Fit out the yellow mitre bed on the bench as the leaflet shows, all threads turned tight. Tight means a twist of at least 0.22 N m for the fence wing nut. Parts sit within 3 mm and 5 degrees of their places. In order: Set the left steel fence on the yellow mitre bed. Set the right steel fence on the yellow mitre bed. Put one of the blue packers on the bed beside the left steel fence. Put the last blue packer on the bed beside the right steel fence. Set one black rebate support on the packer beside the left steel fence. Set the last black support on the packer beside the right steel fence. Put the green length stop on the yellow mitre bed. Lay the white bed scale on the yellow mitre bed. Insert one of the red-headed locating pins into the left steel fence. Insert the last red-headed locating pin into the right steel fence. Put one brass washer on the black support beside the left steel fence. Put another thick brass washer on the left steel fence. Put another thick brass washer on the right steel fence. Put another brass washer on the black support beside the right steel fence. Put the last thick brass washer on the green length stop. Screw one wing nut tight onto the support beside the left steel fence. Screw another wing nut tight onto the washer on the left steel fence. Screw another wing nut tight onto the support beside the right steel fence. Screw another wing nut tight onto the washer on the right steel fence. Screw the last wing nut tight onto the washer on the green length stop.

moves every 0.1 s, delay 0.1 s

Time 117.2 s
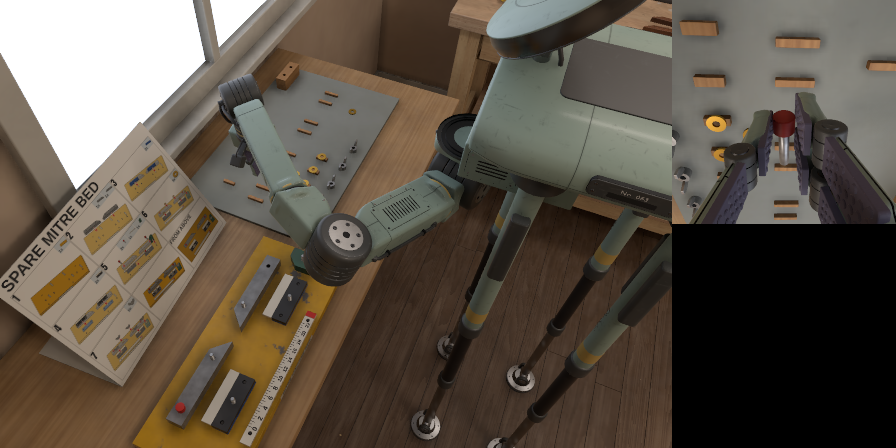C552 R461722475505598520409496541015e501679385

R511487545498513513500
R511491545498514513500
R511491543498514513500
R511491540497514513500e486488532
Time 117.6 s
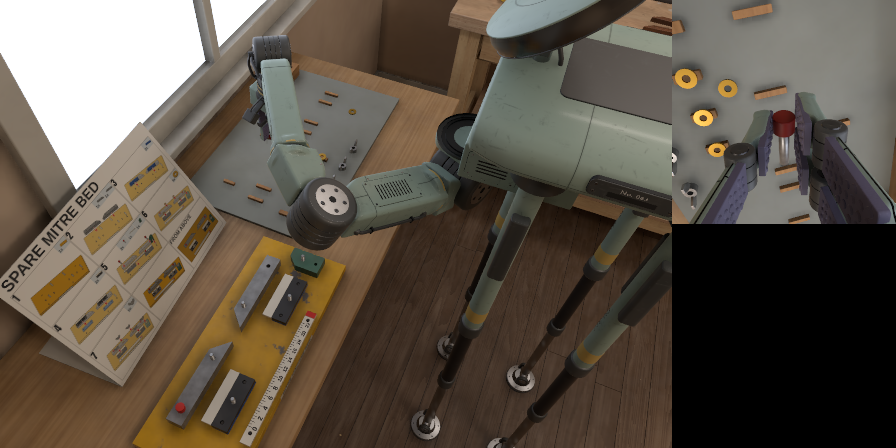C552 R466715494490598517422482559015e494671398

R510491538496513513500e482498536
R509492538495513513500e484496538
R510492538495514513500e486496540
R510492538494513513500e487497543
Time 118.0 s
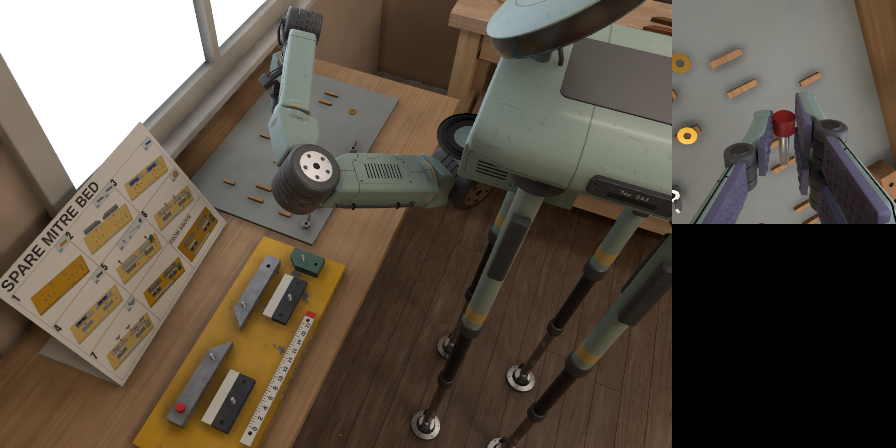C552 R470711512474596514440472575015e487667414

R510492537494513512500e492492544
R509492537493513512500e496489544
R510491537492513512500e495496547
R510491537492512512500e498496547
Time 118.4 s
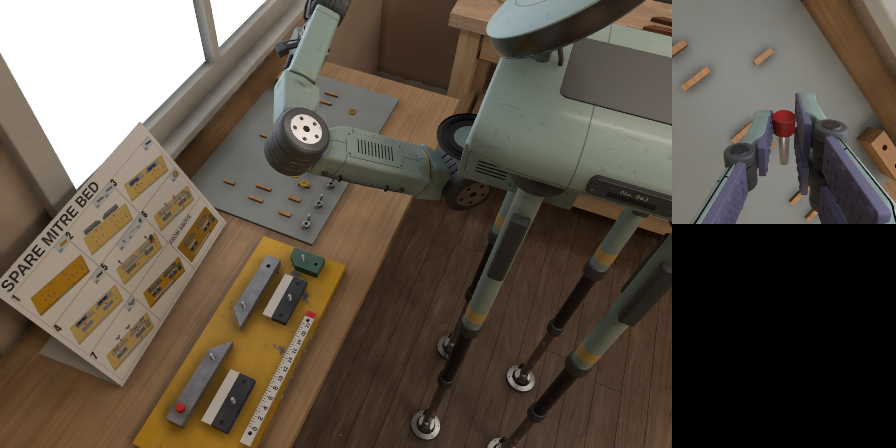C552 R475707528459590512462472588015e483664433

R510492538492512512500
R511491540491512512500
R511490541491511512500
R511490543490511512500e510500552
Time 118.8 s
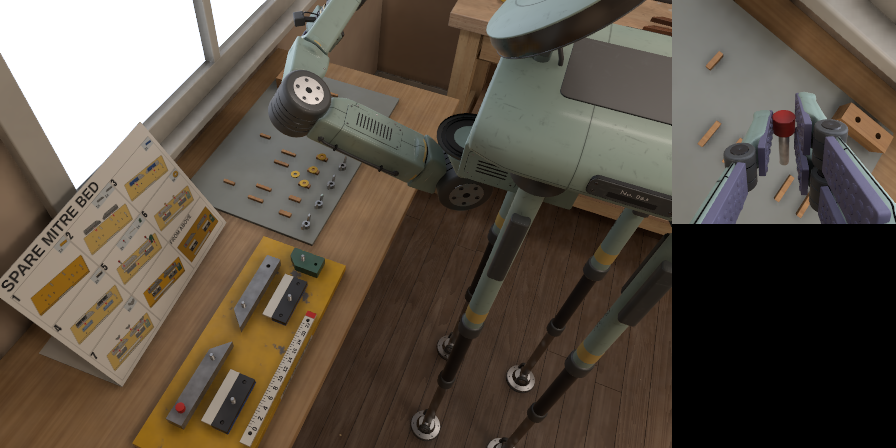C552 R479703545445583508484479596015e485660454

R512490545490511512500e512505553
R513491545490510511500
R512490541491508510500
R509492532494506507500
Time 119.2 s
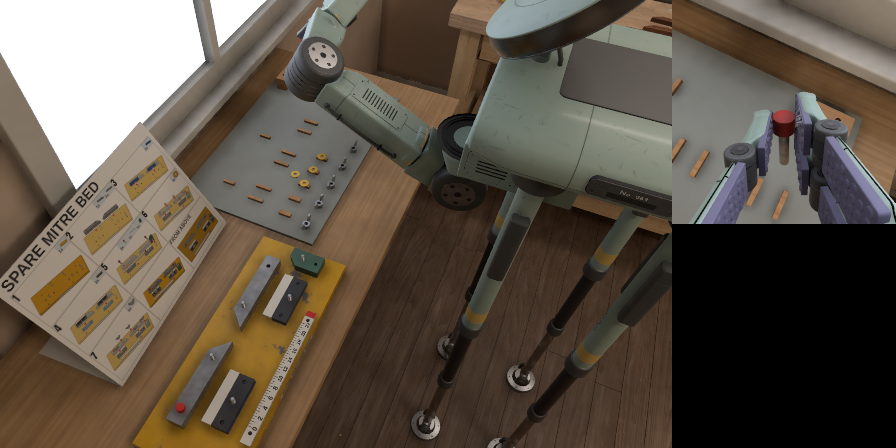C552 R485699565433574505501494600015e492658478

R505495522497504504500
R502498510499502502500
hold
R499500500
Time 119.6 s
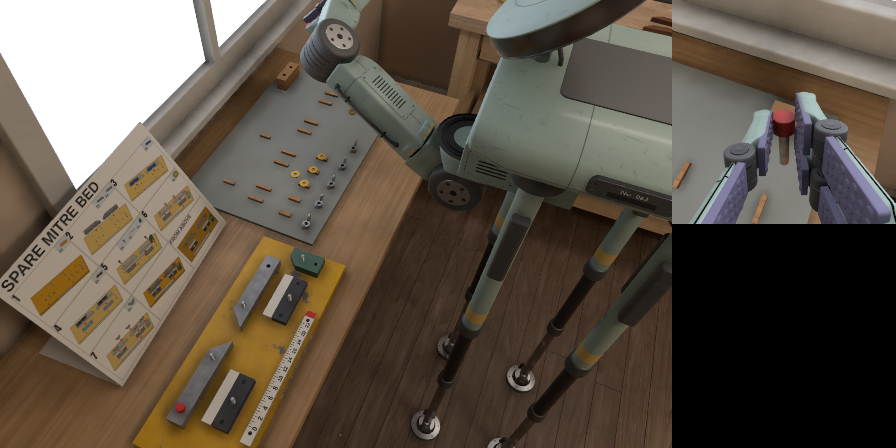C552 R487697575428569505508501600015e498657488

R499500500
R499501500500500500500
R495506500500501504500
R491512500500500509500
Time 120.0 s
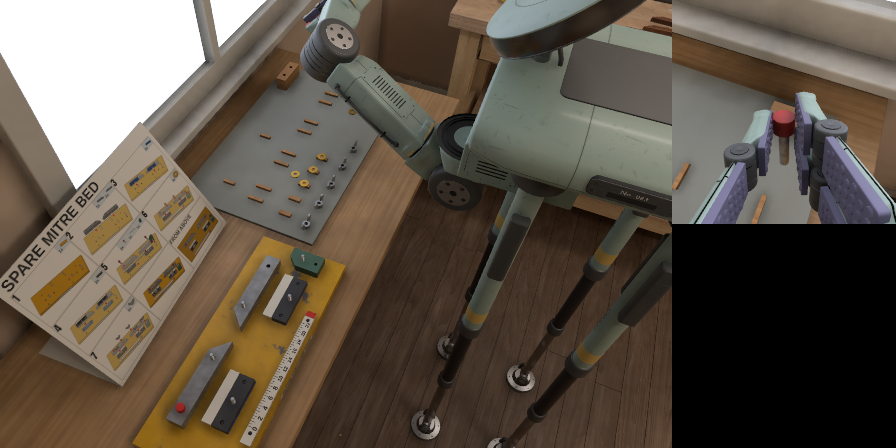C552 R487697575428569505508501600015e498657488

R488516501501500513500
R488516502502501516500
R487516501501501517500
R487515501501500517500
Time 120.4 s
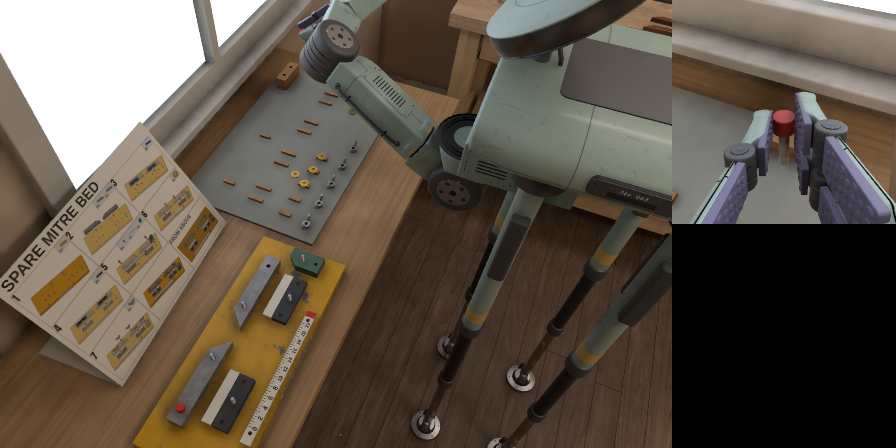C552 R482703575416554507508501600015e498659489

R487516501501500517500
R488516501501500516500
R490514501501500513500
R491512500501500510500
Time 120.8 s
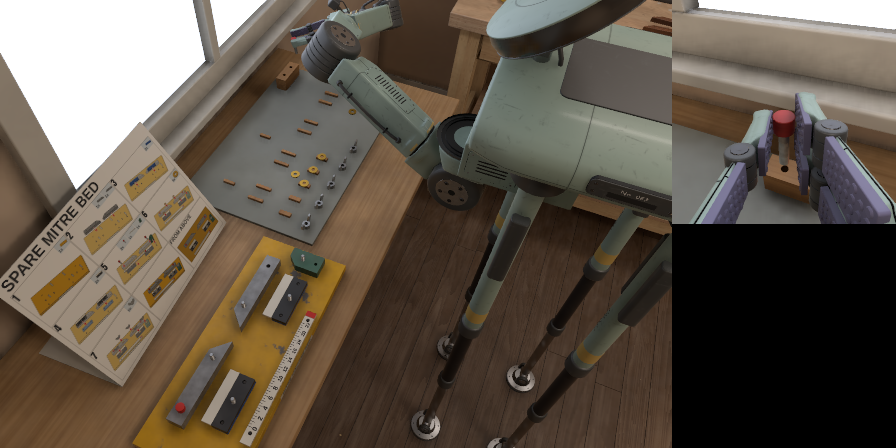C552 R477710576405531507508501600015e499662493

R495507500
hold
hold
R497507500500500500500
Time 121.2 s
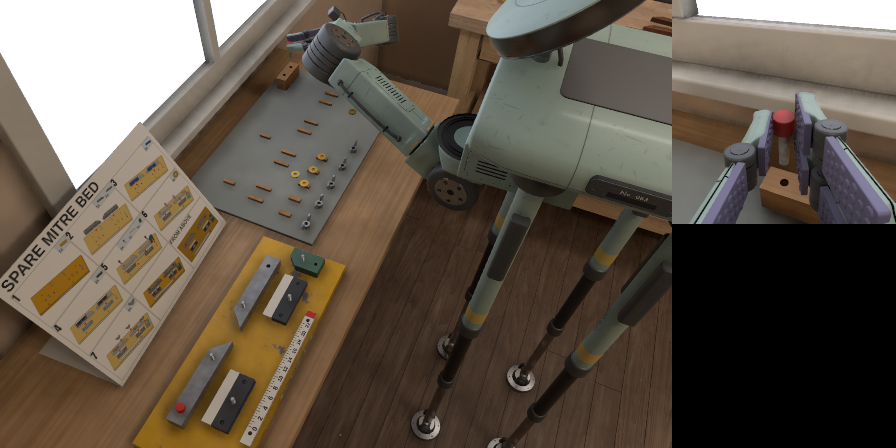C552 R474713576403523508508501600015e499665495

R493514500
R491519501
R491519501
R493517500
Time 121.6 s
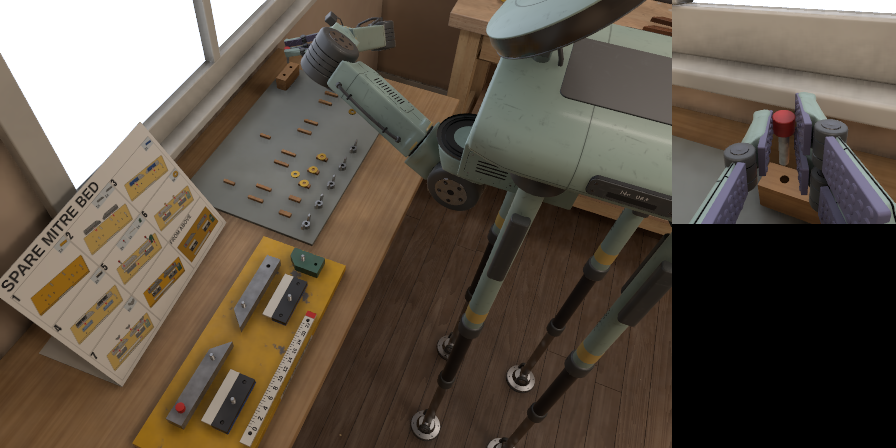C552 R472718576403523508508501600015e498668496

R494514500
R496508500
R499503500
hold
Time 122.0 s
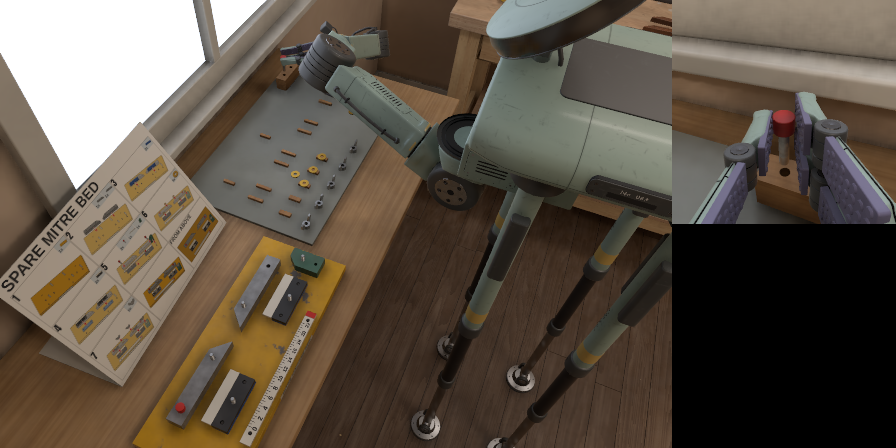C552 R469724576403522508508501600015e497671497

hold
R500504500
R499507501
R499508501
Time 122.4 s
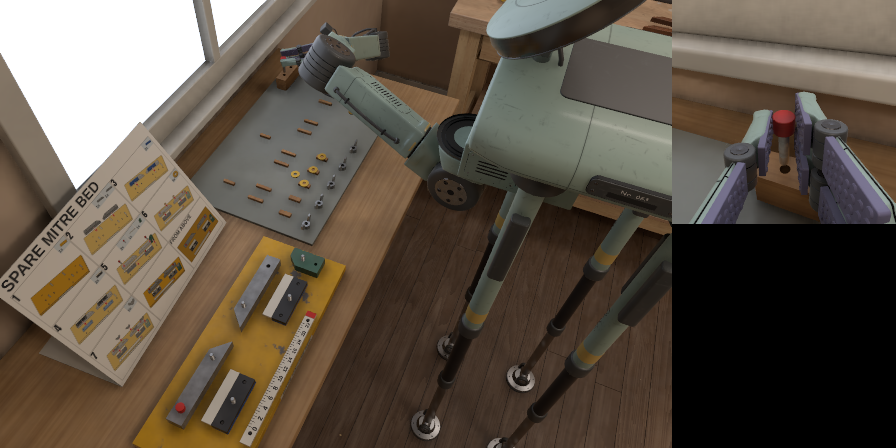C552 R469725576403523508508501600015e497672497

R500506500
R500505500
R500504500
R500503500
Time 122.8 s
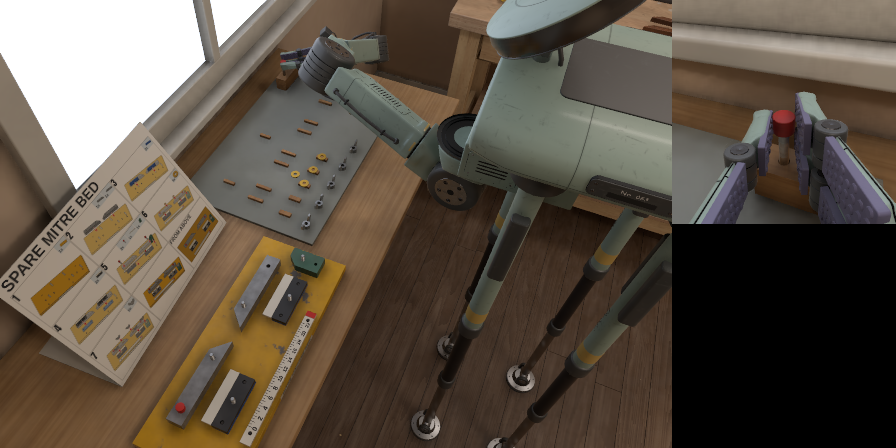C552 R469728576403523508508501600015e496674497

hold
hold
hold
R500505500
R500509500
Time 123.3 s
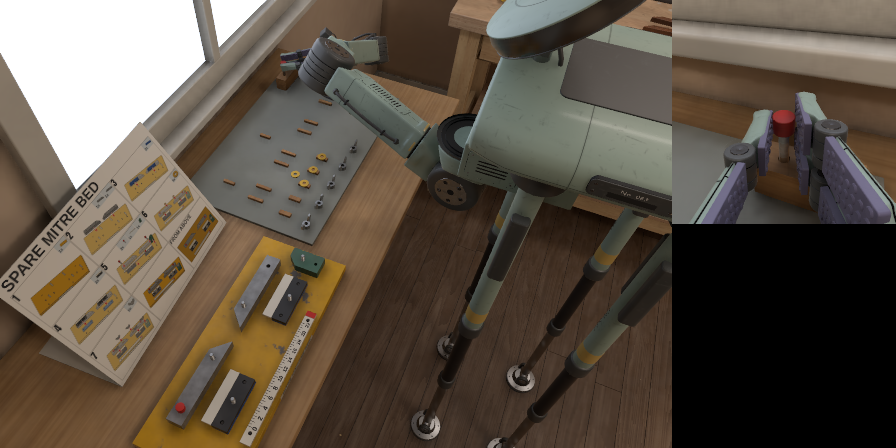C552 R469729576403523508508501600015e496674498

R500507500
hold
R500500500
hold
R500500500500500500515
